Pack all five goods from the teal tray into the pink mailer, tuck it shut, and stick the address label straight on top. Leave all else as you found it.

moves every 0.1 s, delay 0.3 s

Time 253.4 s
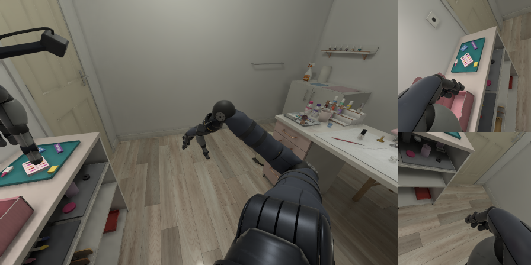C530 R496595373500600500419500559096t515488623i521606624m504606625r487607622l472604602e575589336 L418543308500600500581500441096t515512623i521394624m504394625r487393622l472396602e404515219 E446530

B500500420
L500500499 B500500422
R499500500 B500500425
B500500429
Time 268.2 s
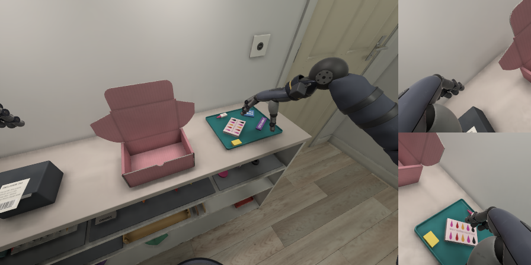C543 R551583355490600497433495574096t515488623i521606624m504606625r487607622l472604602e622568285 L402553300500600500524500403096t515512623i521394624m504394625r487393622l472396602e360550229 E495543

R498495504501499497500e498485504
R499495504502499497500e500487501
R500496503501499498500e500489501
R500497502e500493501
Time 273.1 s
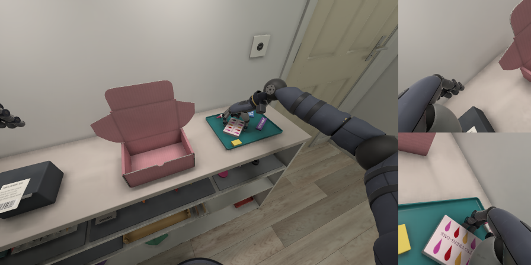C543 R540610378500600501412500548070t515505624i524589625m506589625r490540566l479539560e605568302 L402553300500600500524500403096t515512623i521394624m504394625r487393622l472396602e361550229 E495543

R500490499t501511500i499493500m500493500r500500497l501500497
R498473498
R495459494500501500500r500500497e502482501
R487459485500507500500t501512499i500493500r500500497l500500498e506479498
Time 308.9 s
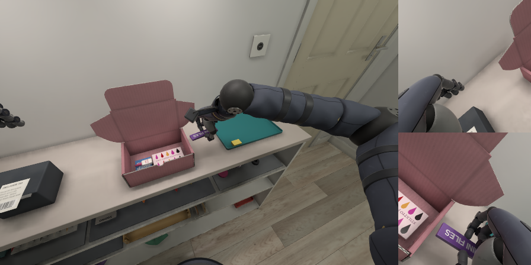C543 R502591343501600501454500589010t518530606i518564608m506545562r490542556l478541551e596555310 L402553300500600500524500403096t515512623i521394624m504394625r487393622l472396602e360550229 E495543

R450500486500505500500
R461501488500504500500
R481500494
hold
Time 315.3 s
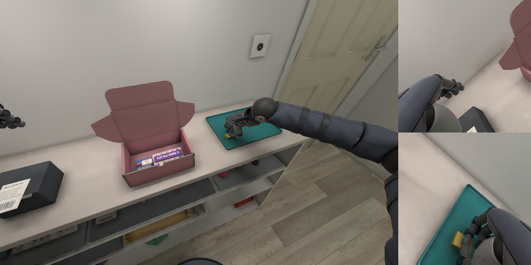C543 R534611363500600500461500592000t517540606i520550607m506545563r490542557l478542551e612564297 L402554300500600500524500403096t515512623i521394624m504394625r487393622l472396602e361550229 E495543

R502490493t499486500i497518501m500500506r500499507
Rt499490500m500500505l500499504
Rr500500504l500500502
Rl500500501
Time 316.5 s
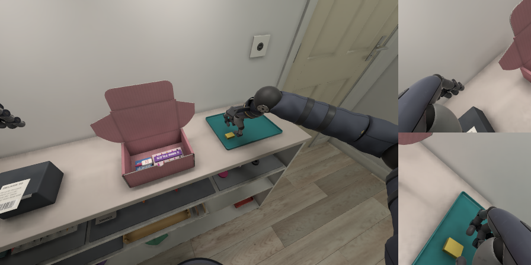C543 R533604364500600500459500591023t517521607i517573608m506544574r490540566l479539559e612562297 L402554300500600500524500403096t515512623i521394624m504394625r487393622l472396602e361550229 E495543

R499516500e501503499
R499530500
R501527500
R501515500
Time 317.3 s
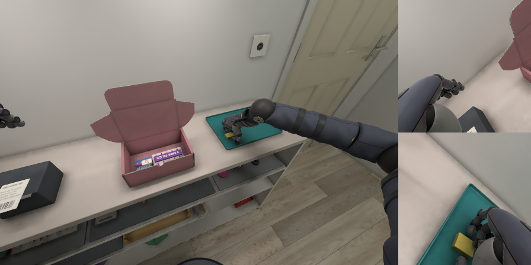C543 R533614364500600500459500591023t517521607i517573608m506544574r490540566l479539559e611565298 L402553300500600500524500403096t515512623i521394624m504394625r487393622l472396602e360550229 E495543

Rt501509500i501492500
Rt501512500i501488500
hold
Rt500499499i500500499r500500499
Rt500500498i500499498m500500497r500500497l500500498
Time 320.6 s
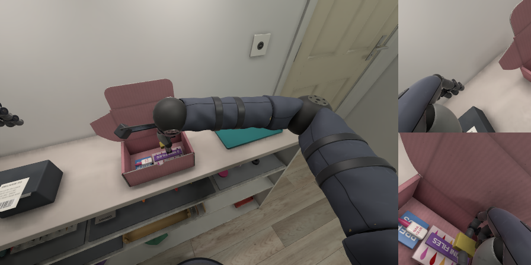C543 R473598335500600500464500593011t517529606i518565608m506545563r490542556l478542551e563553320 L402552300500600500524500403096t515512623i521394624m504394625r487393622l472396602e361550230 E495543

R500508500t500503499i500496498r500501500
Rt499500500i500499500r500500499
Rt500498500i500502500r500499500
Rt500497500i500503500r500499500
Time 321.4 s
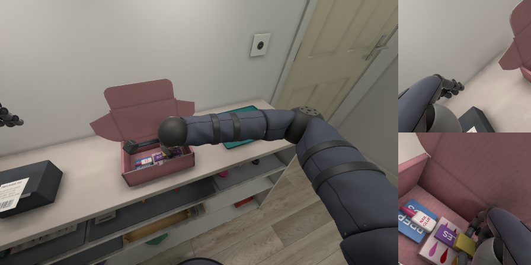C543 R473608335500600500463500593015t517527606i518567608m506545563r490541556l478542551e563561320 L402552300500600500524500403096t515512623i521394624m504394625r487393622l472396602e361550230 E495543

Rm500498508r500499507l500498504
Rm500500506l501498506
Rm500501505r500500503
Rr500500502l501500504
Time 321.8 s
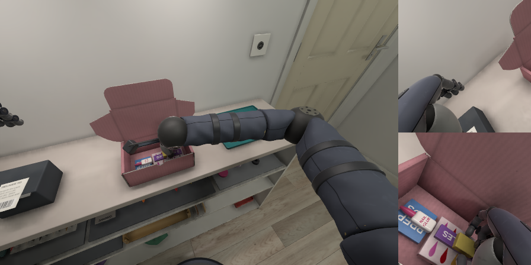C543 R473608335500600500463500593019t517523606i517571608m506543568r490541559l478540554e563561320 L402552300500600500524500403096t515512623i521394624m504394625r487393622l472396602e361550230 E495543

Rm500500502r500500502l500500502
R501489499e498490500
R501468498r500500502e499479501 Le500500501
R507455497e505474500 Le500502502
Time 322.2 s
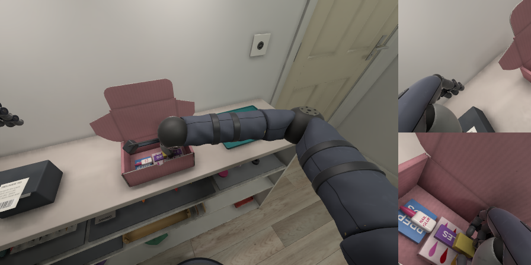C543 R473608335500600500463500593019t517523606i517571608m506544574r490540564l479539559e563561320 L402552300500600500524500403096t515512623i521394624m504394625r487393622l472396602e361550230 E495543

R517456496
R530465498
R542481498
R538492498
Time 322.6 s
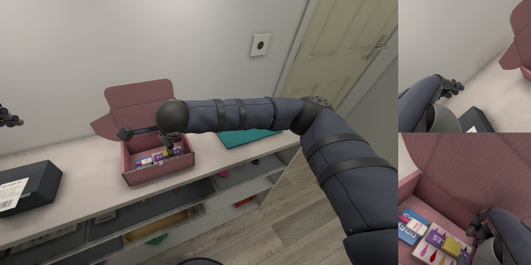C543 R475594335500600501464499593019t517523606i517571608m506544574r490540566l478539559e564554320 L402552300500600500524500403096t515512623i521394624m504394625r487393622l472396602e361550230 E495543

R520497499
hold
R498500500
hold
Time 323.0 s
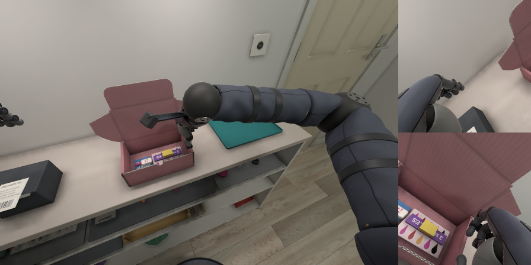C543 R489587334500600501464499593019t517523606i517571608m506544574r490540566l478539559e577550317 L402552300500600500524500403096t515512623i521394624m504394625r487393622l472396602e360550230 E495543

hold
Li501500500r500508501l500501501
Li502500500m501500500r500538496l502520507
Lm502500500r502563471l505552499
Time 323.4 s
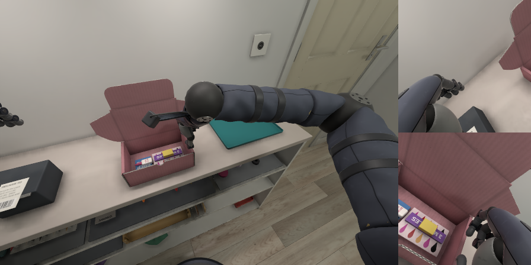C543 R489587334500600500463500593019t517523606i517571608m506544574r490540566l478539559e579550317 L402552300500600500524500403096t515512623i521394624m504394625r487393622l472396602e361550230 E495543

Li502500500r502555450l507563472
Lr502529451l505543452
Lr501506472
Ll500500481
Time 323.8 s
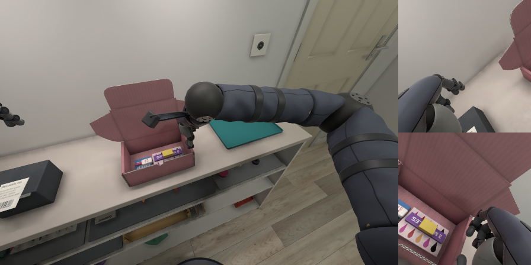C543 R489587334500600500463500593019t517523606i517571608m506544574r490540566l478539559e579550317 L402552300500600500524500403096t515512623i523394624m505394625r488445607l475432608e361550230 E495543

Lr501499497
Rt500500501i500501502m500500501 Lr500500498l501500498
Rt500495508i500508510m499501511
Rt502482516i501521516m498514534 Lr500500499
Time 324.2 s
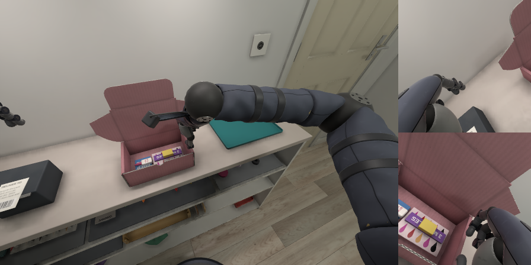C543 R489587334500600500463500593019t517523606i517571608m506544574r490540566l478539559e579550317 L402552300500600500524500403096t515512623i524395624m506394625r490460568l478461561e361550230 E495543

Rt499472516i505529514m499537547
Rt500471509i506524506m501558538
Rt498481501i506512500m502545518
Rt498491499i503504499m501527502
Rm500512499
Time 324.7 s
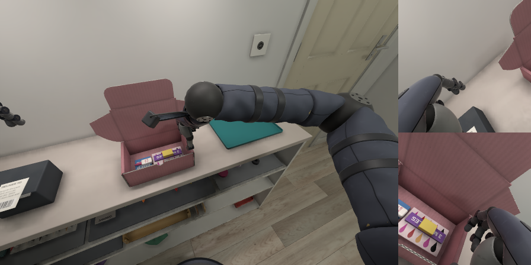C543 R489587334500600500463500593052t518507622i518592625m505555607r490540566l478539559e579550317 L402552300500600500524500403096t515512623i524395624m506394625r490460566l479461560e361550230 E495543

hold
hold
B497500505
B488500518
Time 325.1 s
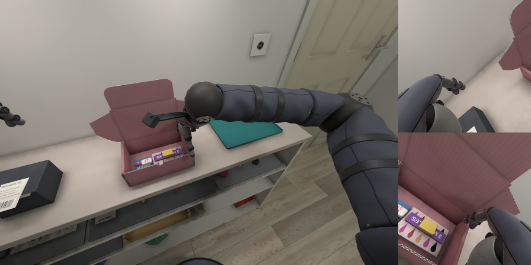C543 R489587334500600500463500593096t516488623i523604625m506602625r490540566l478539559e579550317 L402552300500600500524500403096t515512623i524395624m506394625r490460566l479461560e361550230 E495543

B476499535
R498498496 L499499495 B465498550
L498499494501499500500 B458498561
L499499496 B453497566
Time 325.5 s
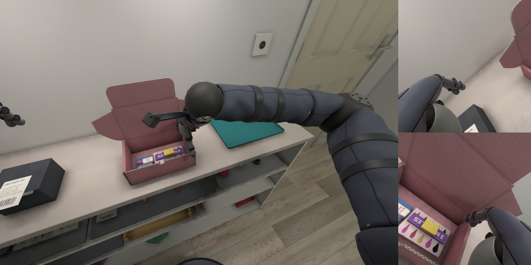C543 R489587333500600500463500593096t515488623i523605624m506606625r490540566l478539559e578550315 L402552300500600500524500403096t515512623i524395624m506394625r490460566l479461560e360550228 E495543

R501500500 B452497568
B455497564
B461498555
B470499543
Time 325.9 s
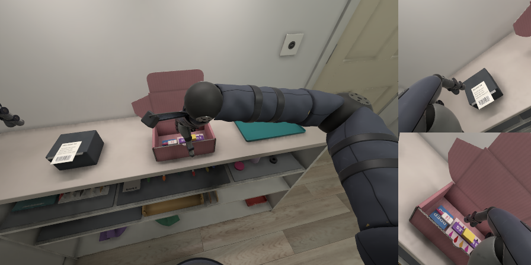C543 R489587334500600500463500593096t515488623i523605624m506606625r490540566l478539559e579550317 L402552300500600500525500403096t515512623i524395624m506394625r490460566l479461560e361550229 E495543

B481499527
R502501503 L502500504 B492500511
R502502503 L502501505
hold
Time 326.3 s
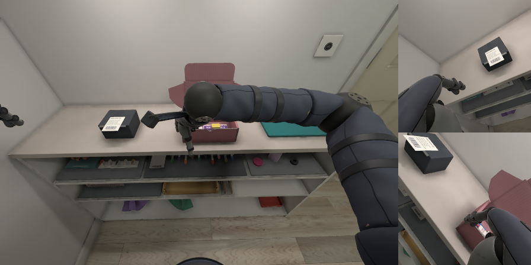C543 R489586334500600501464499593096t515488623i523605624m506606625r490540566l478539559e579550318 L402552300500600501525501403096t515512623i524395624m506394625r490460566l479461560e361550230 E496543

hold
hold
hold
hold
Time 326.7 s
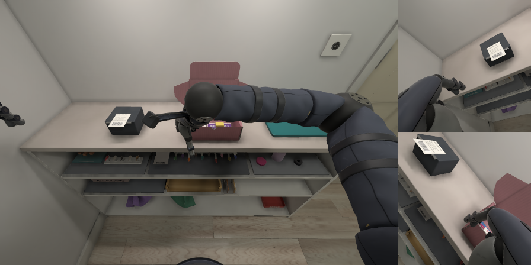C543 R489587334500600500464500593096t515488623i523605624m506606625r490540566l478539559e579550316 L402552300500600500525500403096t515512623i524395624m506394625r490460566l479461560e360550229 E495543

hold
hold
hold
hold
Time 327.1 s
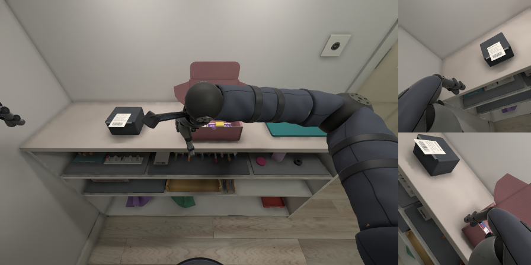C543 R489587334500600500463500593096t515488623i523605624m506606625r490540566l478539559e579550317 L402552300500600500525500403096t515512623i524395624m506394625r490460566l479461560e361550230 E495543

hold
hold
hold
hold
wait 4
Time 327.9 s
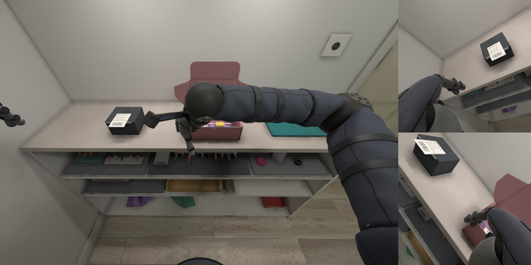C543 R489587334500600500463500593096t515488623i523605624m506606625r490540566l478539559e579550317 L402552300500600500525500403096t515512623i524395624m506394625r490460566l479461560e361550230 E495543

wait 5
R517495509499502504500t500512501i500493501m500493500 L514502518500501497500t500494501i500510501m500507500
R535489519499504507500t500517501i500488501m500487500 L527505535501503493500t500488501i500515501m500512500
R544487524498505509500t500516501i500487500m500487500 L535507544501503492500i500514500m500512500
R544488524498504509500t500513500i500489500m500487500 L535507544501503492500t500487500i500511500m500512500
R542487523498504508500t500514500i500489500m500488500 L532507542502503492500t500487500i500512500m500512500
R541487522499505508500t500514500i500488500m500488500e537501475 L531507542502503492500t500486500i500513500m500512500
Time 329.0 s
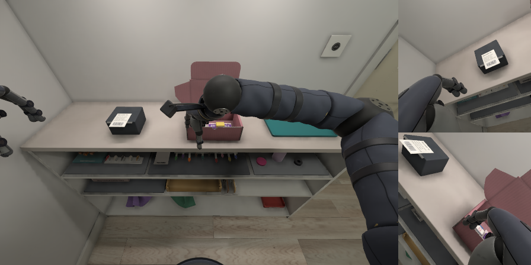C543 R498584339494600500467498594081t515501624i523596626m506597625r490540566l478539559e587551314 L409554310507600501523499403084t515504624i524407626m506402625r490460566l479461560e361547236 E496543

R541488522499505508500t500513500i500489500m500488500 L532507543502503492500t500487500i500512500m500512500
R542488523498504509500t500510500i500488500m500488500 L534506543502503492500t500489500i500512500m500512500e512494534
R542488523498504509500t500508500i500488500m500488500 L533507543502502492500t500490500i500507500m500512500e514494533
R542487522499505508500t500499500i500499500m500499500 L532507543502502492500t500491500i500505500m500510500
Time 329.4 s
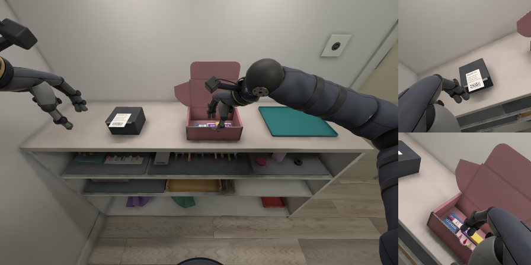C543 R516578348481598498474497596051t515517624i523582625m506582625r490540566l478539559e605554304 L424557328518598501518498402055t515489624i524421625m506417625r490460566l479461560e365543252 E495543

R541487522499505508500t500504499i500497499m500498499r500500499l501500499 L532507543502503492500t500498500i500503500m500505500
R541488522498505509500t500499500i500499500m500499500r500499500l501500500 L532506543502503491500t500497500m500503500
R541488523498505509500t500504500i500495500m500496500r500500499 L533507543502503491500t500501500i500501500
R541488523498505508500t500506499i500495500m500495500r500500498l500501498 L533507543502503492500t501491498i499504499m500505498r500500499l500500499
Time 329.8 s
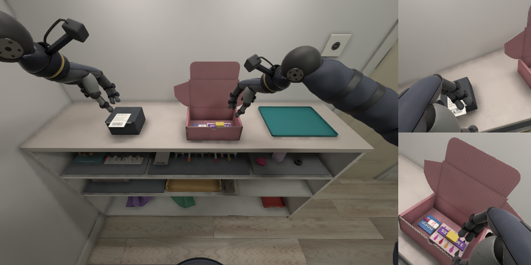C543 R533573358469595498481496598034t515523624i523572626m506572625r490540566l478539559e616555294 L438560346529596502514498401031t515477624i524431625m506431625r490460566l479461560e371541267 E495543

R539489525499505508500t500499500i501500500m500499500r500501500l500500501 L532507543502503492500t500497500i500501500m500501500r499500500e526503532
R537491528499505509500t500503500i500498500m500499500l500500501 L532506543502502491500t500492499i500504499m500504499r500500499e527504530
R530495532498505510500t500498501i501500500m500499501r500500502 L531507543502503491500t499502501i500498500m500498501r500500501e528508528
R521499538498506511500t500503500i500498500m500499500r500499500 L530509544502503490500
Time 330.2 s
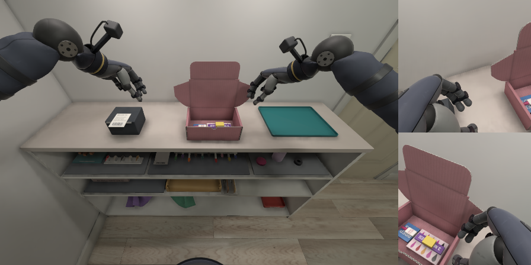C543 R551567368457590498488497599025t515528624i523567625m506568625r490540565l479539558e621556287 L453562365541591501508497400024t516473624i523434625m506434624r490460566l479461560e380542282 E495543

R506507542498506511500t500499500i500500501r500499500e484505519 L524512545502504487500
R495511540498506510500t500499500i499500500e481505521 L517512542503505485500
R493508525499504506500e487502514 L508509527503503490500
Re495501506
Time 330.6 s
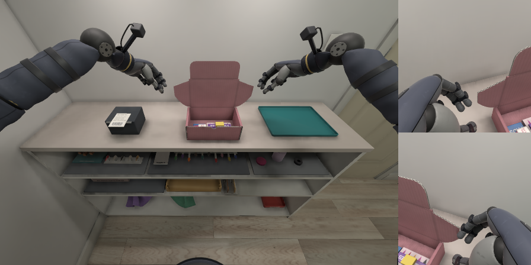C543 R562566383443582499496499600024t515528624i524567625m506568625r490540566l479539560e620558289 L467565383553585500503498400025t515473624i523433625m506433625r490460566l479461559e393545294 E495543

R499498499
R500499498
hold
hold
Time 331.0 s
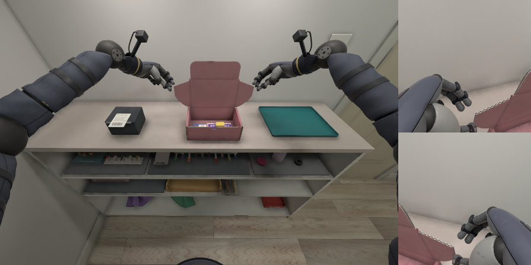C543 R560568391437578500501500600026t515527624i523567625m506568625r490540566l479539560e614559295 L471568392563578500499500400026t515474624i523432625m506433625r490460567l479461559e401551300 E495543

L500501501
R501500500 L501500501
L501500501
hold
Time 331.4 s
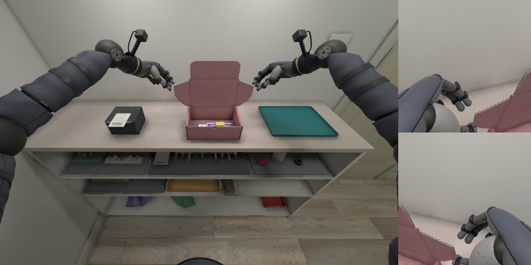C543 R560568391437578501501500600026t515527624i523567625m506568625r490540566l479539560e614559295 L471568392563578500499501400026t515474624i523432625m506433625r490460567l479461559e400551300 E495543

hold
hold
R493508499t500505500i501495500m500496500 L507508499t500495500i500503500m500505500
R486516499 L513516500
R484520500500501500500 L516520500t500495500i500503500m500505500
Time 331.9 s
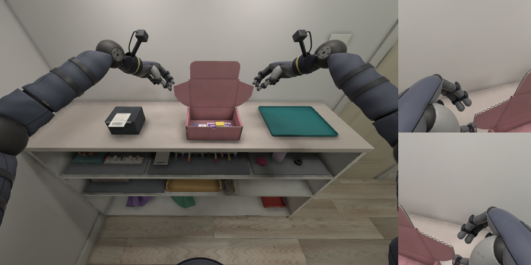C543 R560568392437578501501500600026t515527624i523567625m506568625r490540566l479539560e614559295 L471568393563578500499501400026t515474624i523432625m506433625r490460567l479461559e401551300 E495543

R486517500t500501500i500499500m501500500 L514517500i500504500
R491511499t500504499i499498500m500498500r500501499l500500499 L509511500t500501500i500501500m501500500
Rt500501500i500499500r500501500l500500499 Lt501496499i500501500m500502499r500500499
Rt500503500i500498500m500499500 Lt500499500i500502500m500501500
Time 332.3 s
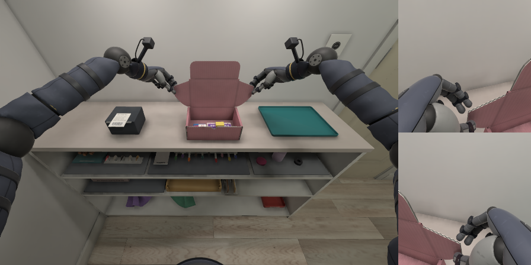C543 R555574392437578501501500600017t515531624i524562625m506564625r490540566l479539560e614561295 L475574393563578500499501400018t515469624i523435625m506437625r490460567l479461559e402554301 E495543

Rt500501500i500497500m500498500r500500501l500500501 Lt500497499i500501500m500502499
Rt500503500i500495500m500496500l500500501 Lt500499500i500502500m500502500
Rt500504500i500495500 Lt500497500i500504500m500504500l500500501
Ri500495500m500496500
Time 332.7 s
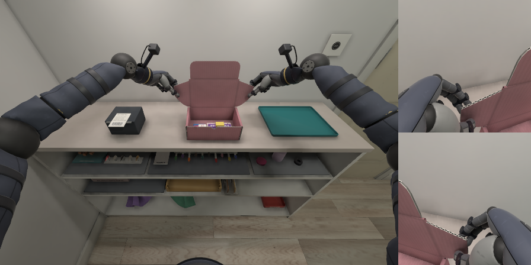C543 R553576391437578501502500600014t515533624i524561625m506562625r490541566l479539559e614562295 L477577393563578500499501400013t515467624i523437625m506439625r490460566l479461559e403555302 E495543

Rt500503500i500495500m500496500 Lt500497500i500504500m500504500
Rt500504500i500495500m500496500 Lt500497500i500504500m500504500
Rm500496500 Lt500496500i500504500m500504500
Rt500499500i500499499m500496500 Li500504500m500504500
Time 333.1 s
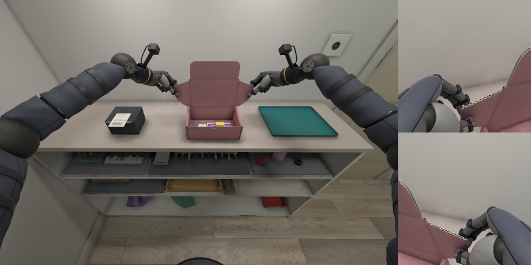C543 R553576391437578501502500600006t515537624i524556626m506558625r490540566l478539560e614562295 L477576393563578500499501400008t515465624i523441625m506443625r490460566l479461560e403555302 E495543

R500500500m500496500 Lt500502500i500504500m500504500
Rt500506498i499495498m500500499r500500499l501500499 Lt500499500i500502500m500501500
Rt500512497i498494499m500499499r500500497l501500497 Lt500494498i500501499m500502498l500500499
Rt501515495i498493498m500498498 Lt501488496i499502498m500502498r500500497l501500497
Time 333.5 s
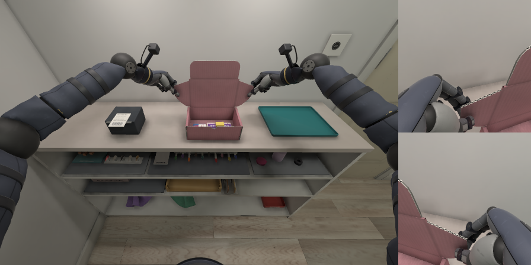C543 R553576392437578501502500600001t515538625i524553626m506554625r490540566l478539560e614562295 L477576393563578500499501400001t515462624i523445625m506446625r490460566l478461560e403555302 E495543

R500500499500501500500t501513496r500500497 L500500499500499500500t501487496i499503498m500504498
R499500496499507500500i498492497m500495498r500500497l501500497 L500500495499492500500r500500497
R499500491498514500500t501511496 L501500491498485499500t501490497i499504499m499505498r500500497l501499497
R498500488498518500500r500500497 L502500489497482499500t501491497m499506497e492486495
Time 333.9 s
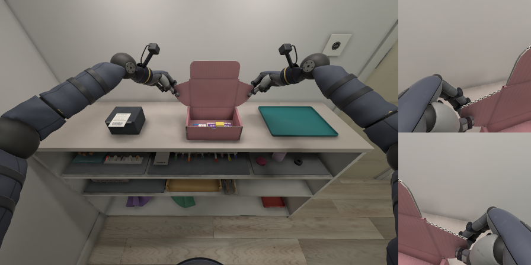C543 R553576392437578501502500600000t515539624i524553626m506554625r490540564l479539558e614562295 L477576393563578500499501400000t515462624i523447625m506447625r490460565l478461559e403555302 E495543

R497500489497518501500r500500497l500500498 L503500489496482499500r500500497
R495500490495518502500 L505500489495483499500r500500497l500500498
R494501490494518502500i498494498m499495497r500501497l500500498 L506501489494483498500
R492501489494517503500 L508500489494483497500r500499497l500500498
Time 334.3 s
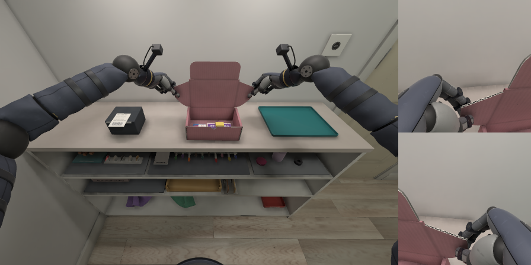C543 R553577389438578511519502598000t515539624i524552626m507554625r490540561l480539555e617561292 L478577390562578510517498402000t515460624i523447625m506446625r490460561l479460555e400552300 E495543

R491501489494517504500 L509500489494483496500
R490501491494517504500t504511497m499493497r499501499l500501499 L511500490495483495500
R488501492495516505500 L512501491495483495500t504491497m499508496r499499499l500499499e512493506
R487501492495516505500e492497509 L512501492495483495500
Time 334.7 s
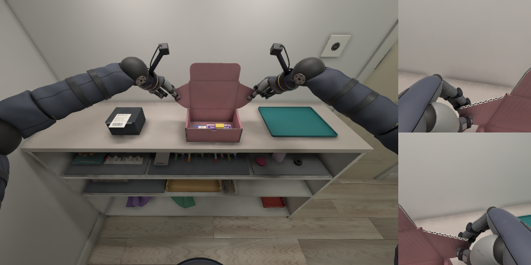C543 R552577385440577522544510589000t513540624i524551626m507555625r491541558l479539553e618560291 L478577386560577520542490410000t513460624i523448625m506445626r490460558l479460553e400549300 E495543

R487501492495517505500t505511497r500501499l500501499e490495511 L512501492495483495500
R487502493496517506500 L512501493496483494500m500505498r500498499l500499499
R487502494497517507500 L513502493497483493500
R486503494499517507500 L514503493498484493500
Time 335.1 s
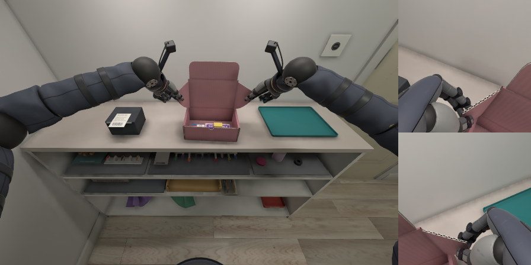C543 R549577382441575531564519574000t513540624i524552626m506555625r490541557l479540552e616559293 L482577383559575530563481424000t515461624i523446625m506447625r490459557l478459552e404546302 E495543

R486504494500517506500 L515504493499484493500
R486505494502516506500 L515505493502484494500
R486507494505515505500 L515506492505485494500
R487510493509512504500 L514510491509489495500
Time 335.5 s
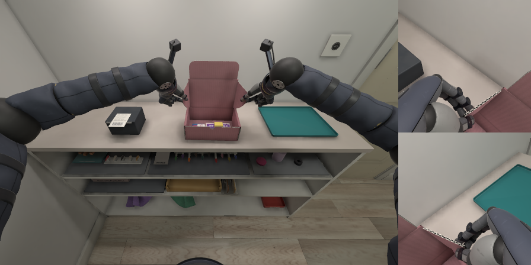C543 R545577379444570544579528554000t515539625i524553626m506554625r490542556l478541551e613559297 L485577381556571543578472444001t516462624i523446625m506446625r490457556l478458551e410546305 E495543

R488513492513508503500e497510501 L513513491513493497500e509521504
R491515492516503502500 L510516491515497498500e502530503
R493517493518500501500e505522492 L508517492517500498500e498536500
R495518494518498501500e504531490 L506518493518502499500e497543496
